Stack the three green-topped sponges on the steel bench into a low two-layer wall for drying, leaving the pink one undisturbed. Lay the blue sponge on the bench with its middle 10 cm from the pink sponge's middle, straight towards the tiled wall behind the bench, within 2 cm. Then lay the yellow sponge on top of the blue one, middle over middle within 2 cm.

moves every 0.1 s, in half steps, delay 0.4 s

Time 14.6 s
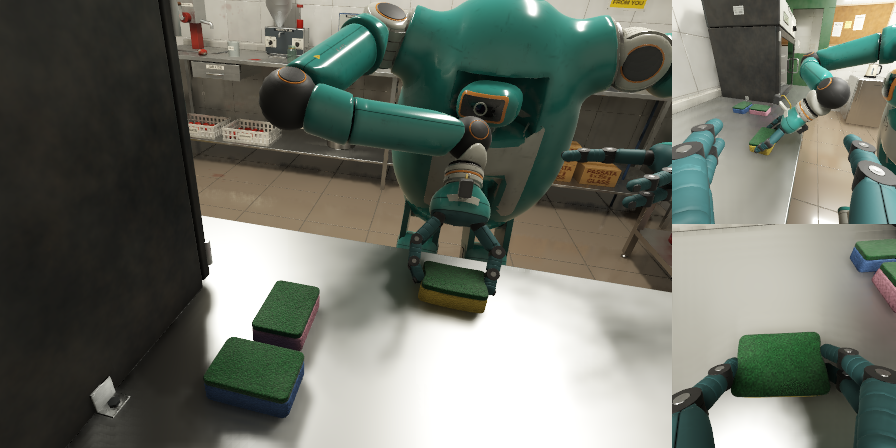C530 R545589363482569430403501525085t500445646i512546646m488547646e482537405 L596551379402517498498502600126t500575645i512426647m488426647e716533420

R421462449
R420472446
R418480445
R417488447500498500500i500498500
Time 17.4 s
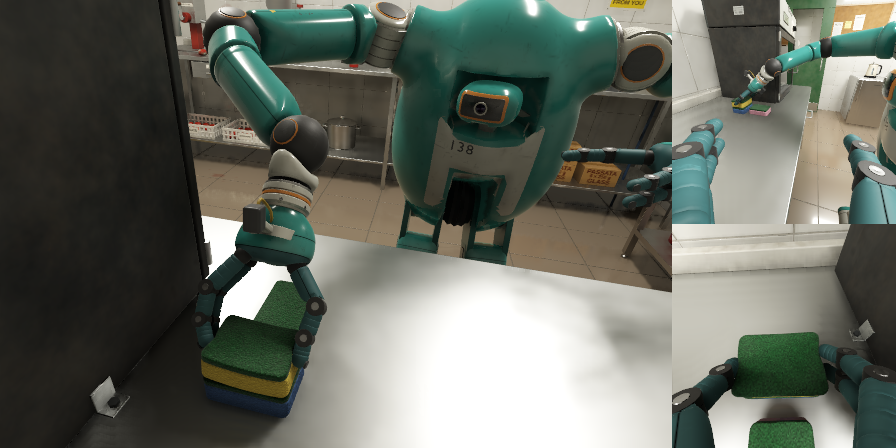C530 R479582322483569430403500523084t500445645i512545646m488546646e456519426 L596551379402517498498502600126t500575645i512426647m488426647e716533420

hold
R500498500t500497502i500505502m500504502
R500496500t500490502i500518502m500517502
R500482500t500481500i500522501m500521501
R501468503t500485499i500522498m500522498
R502448510t500491499i500514498m500515498
R505434521t500495499
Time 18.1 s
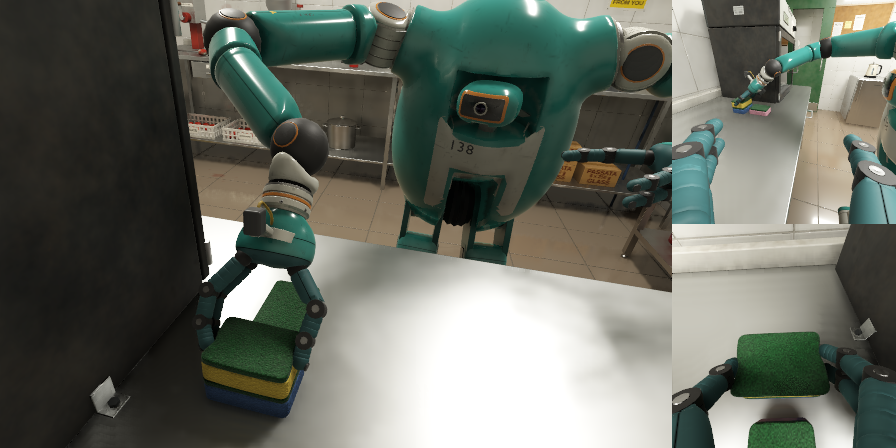C530 R479582322483569430403500523086t500444646i512546647m488547647e456519426 L596551379402517498498502600126t500575645i512426647m488426647e716533420

R507426538t500498499e484452530
R511428556i500501500e481450540
R515440567
R515454567
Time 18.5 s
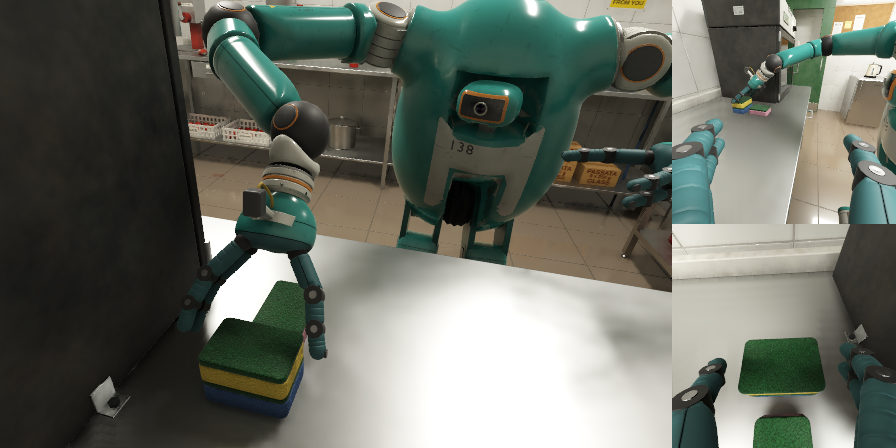C530 R479576323483569430403500523126t500426646i512571647m488571647e455516428 L596551378402517498498502600126t500575645i512426647m488426647e716533420

R514464559
R511474549
R508482536
R506486523
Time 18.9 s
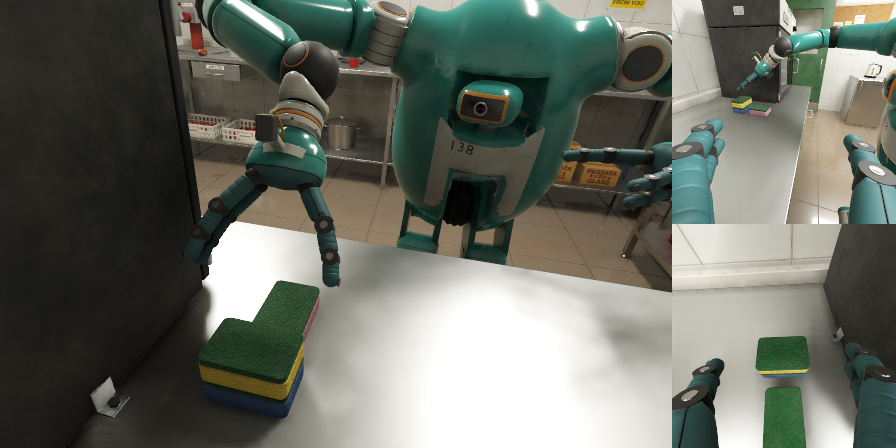C530 R482561334483569430403500523126t500425645i512574647m488575647e451506436 L596551379402517498498502600126t500575645i512426647m488426647e716533420

hold
hold
hold
R500500500
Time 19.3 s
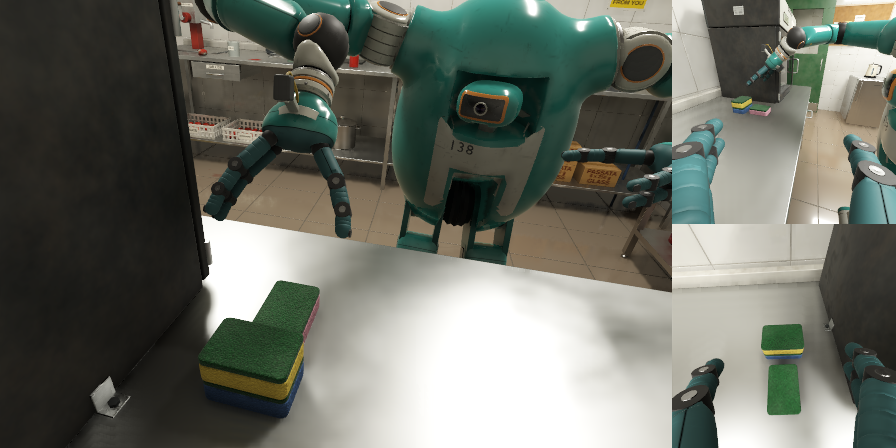C530 R484555345483569430403500523126t500425645i512574647m488575647e448502444 L596551379402517498498502600126t500575645i512426647m488426647e716533420

hold
hold
hold
hold
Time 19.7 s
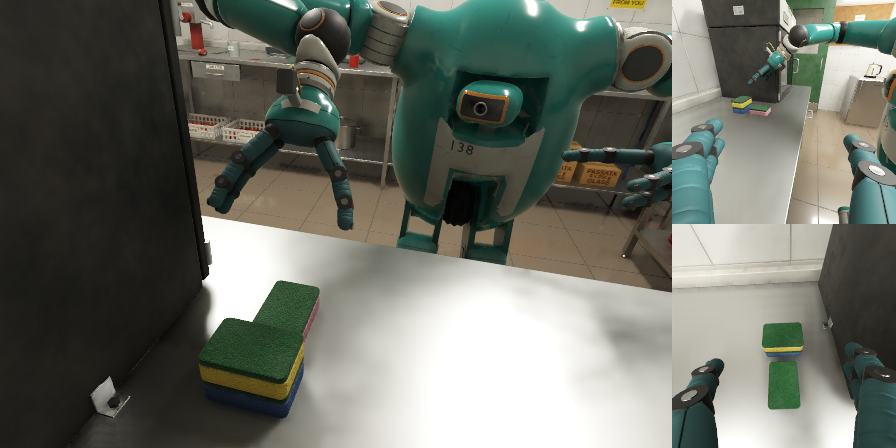C530 R485554346483569430403500523126t500425645i512574647m488575647e448502445 L596551378402517498498502600126t500575645i512426647m488426647e716533420

hold
hold
hold
hold
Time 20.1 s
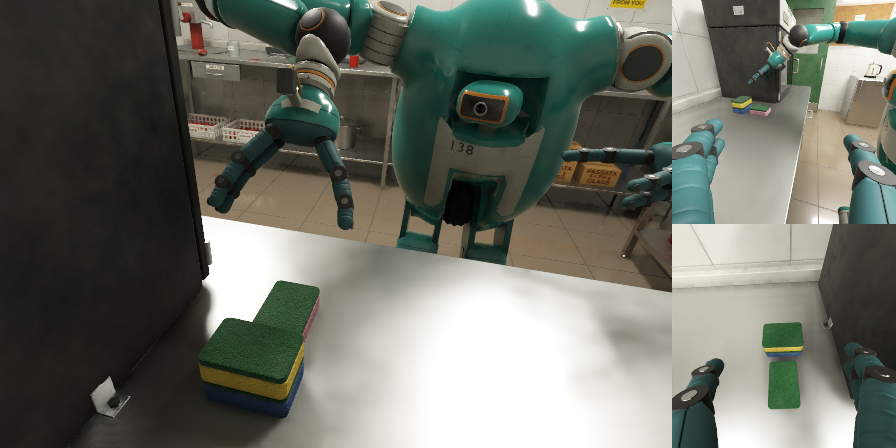C530 R485554346484569430403500523126t500425645i512574647m488575647e448502445 L596551379402517498498502600126t500575645i512426647m488426647e716533420

hold
hold
hold
hold
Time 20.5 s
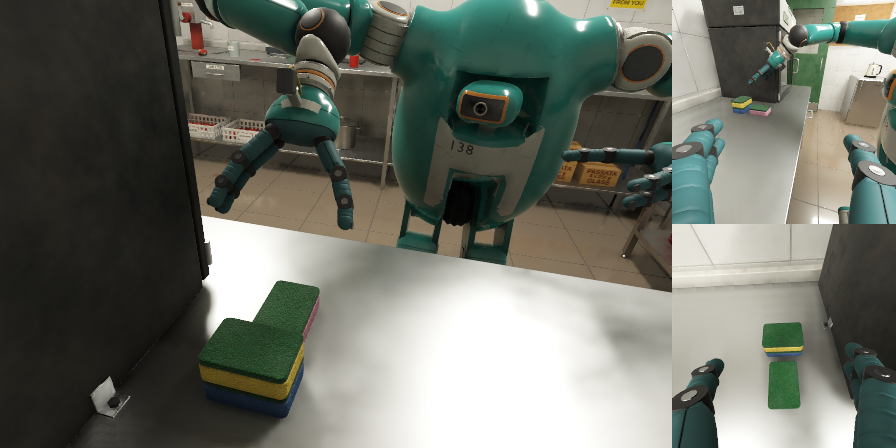C530 R485554346484569430403500523126t500425645i512574647m488575647e448502445 L596551379402517498498502600126t500575645i512426647m488426647e716533420

done
